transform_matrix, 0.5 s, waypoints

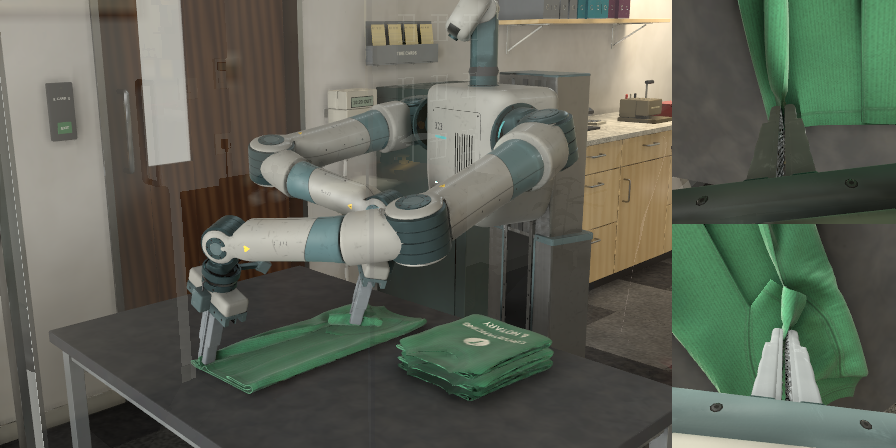R 408 55 34, 9 -33 -94, -32 -90 29, 4. L 740 80 24, 9 -33 -94, -26 90 -34, 4. Base. Camera 1114 1440 610, -42 -88 -23, -90 44 -2
right matrix: 0.942 -0.323 0.093 0.408 -0.276 -0.902 -0.331 0.055 0.191 0.286 -0.939 0.034; gripper: 0.004
left matrix: -0.961 -0.261 0.091 0.740 -0.276 0.902 -0.333 0.080 0.004 -0.345 -0.939 0.024; gripper: 0.004
base: 0.000 0.000 0.000

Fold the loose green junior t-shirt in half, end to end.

right matrix: 0.943 -0.321 0.087 0.408 -0.282 -0.912 -0.298 0.056 0.175 0.256 -0.951 0.033; gripper: 0.025
left matrix: -0.961 -0.262 0.088 0.739 -0.276 0.915 -0.293 0.081 -0.004 -0.306 -0.952 0.025; gripper: 0.026
